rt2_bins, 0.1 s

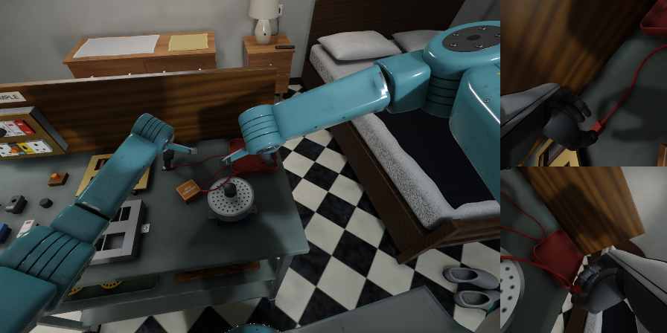R 496 -173 114, -6 -27 -96, 98 -20 0, 11, tips 16 33 124, 24 59 125, 6 59 126. L 636 107 38, 0 21 -98, -100 6 1, 26, tips 15 -27 124, 24 -67 125, 6 -68 125. Base. Camera 127 -20 555, 62 -16 -77, -26 -97 0

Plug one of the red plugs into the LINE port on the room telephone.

0 128 128 128 128 128 128 255 128 128 128 128 128 128 128 128 128 128 128 123 128 127 129 193 128 129 128 128 127 128 128 128 129 128 128 128
